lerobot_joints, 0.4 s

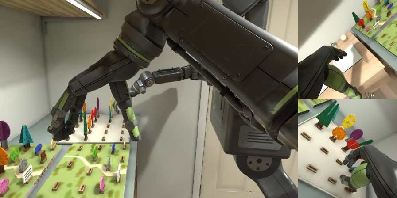R joints 80 79 -87 110 55 -47 32, 509 -384 941, 16 -14 -98, 97 18 13, 26, tips 15 26 124, 24 68 125, 6 68 125, -10 40 66, -21 39 59. L joints 113 89 -75 126 -89 92 -143, 358 359 1141, 0 0 -100, -100 0 0, 96, tips 15 12 123, 21 -106 124, 4 -106 125, -13 -107 122, -28 -104 102. Torso joints 408. Base. Camera 239 682 1282, 12 -96 -24, -99 -13 2
{"right_j1.pos": 80.0, "right_j2.pos": 78.8, "right_j3.pos": -87.4, "right_j4.pos": 110.2, "right_j5.pos": 55.1, "right_j6.pos": -47.2, "right_j7.pos": 32.1, "right_grip.pos": 27, "right_thumb_x.pos": 14.7, "right_thumb_y.pos": 26.4, "right_thumb_z.pos": 124.1, "right_index_x.pos": 23.7, "right_index_y.pos": 67.6, "right_index_z.pos": 125.5, "right_middle_x.pos": 6.1, "right_middle_y.pos": 67.9, "right_middle_z.pos": 125.3, "right_ring_x.pos": -10.2, "right_ring_y.pos": 39.9, "right_ring_z.pos": 65.8, "right_little_x.pos": -21.4, "right_little_y.pos": 38.8, "right_little_z.pos": 59.4, "left_j1.pos": 113.4, "left_j2.pos": 88.6, "left_j3.pos": -74.6, "left_j4.pos": 126.0, "left_j5.pos": -89.2, "left_j6.pos": 91.7, "left_j7.pos": -142.7, "left_grip.pos": 100, "left_thumb_x.pos": 15.0, "left_thumb_y.pos": 12.0, "left_thumb_z.pos": 123.1, "left_index_x.pos": 21.1, "left_index_y.pos": -105.6, "left_index_z.pos": 124.2, "left_middle_x.pos": 4.0, "left_middle_y.pos": -106.2, "left_middle_z.pos": 125.3, "left_ring_x.pos": -12.6, "left_ring_y.pos": -106.9, "left_ring_z.pos": 121.5, "left_little_x.pos": -28.2, "left_little_y.pos": -104.4, "left_little_z.pos": 102.2, "t1.pos": 408.4, "forward.pos": 0.0, "left.pos": 0.0, "turn_left.pos": 0.0}

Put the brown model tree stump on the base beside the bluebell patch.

{"right_j1.pos": 77.4, "right_j2.pos": 81.4, "right_j3.pos": -87.1, "right_j4.pos": 95.5, "right_j5.pos": 67.9, "right_j6.pos": -37.4, "right_j7.pos": 11.6, "right_grip.pos": 27, "right_thumb_x.pos": 14.7, "right_thumb_y.pos": 26.5, "right_thumb_z.pos": 124.1, "right_index_x.pos": 23.9, "right_index_y.pos": 67.6, "right_index_z.pos": 124.6, "right_middle_x.pos": 5.9, "right_middle_y.pos": 68.0, "right_middle_z.pos": 124.6, "right_ring_x.pos": -10.3, "right_ring_y.pos": 39.9, "right_ring_z.pos": 65.9, "right_little_x.pos": -21.0, "right_little_y.pos": 38.8, "right_little_z.pos": 59.5, "left_j1.pos": 113.4, "left_j2.pos": 88.6, "left_j3.pos": -74.6, "left_j4.pos": 125.9, "left_j5.pos": -89.2, "left_j6.pos": 91.7, "left_j7.pos": -142.7, "left_grip.pos": 100, "left_thumb_x.pos": 15.0, "left_thumb_y.pos": 12.0, "left_thumb_z.pos": 123.1, "left_index_x.pos": 21.1, "left_index_y.pos": -105.6, "left_index_z.pos": 124.2, "left_middle_x.pos": 4.0, "left_middle_y.pos": -106.2, "left_middle_z.pos": 125.3, "left_ring_x.pos": -12.6, "left_ring_y.pos": -106.9, "left_ring_z.pos": 121.5, "left_little_x.pos": -28.2, "left_little_y.pos": -104.4, "left_little_z.pos": 102.2, "t1.pos": 408.4, "forward.pos": 0.0, "left.pos": 0.0, "turn_left.pos": 0.0}
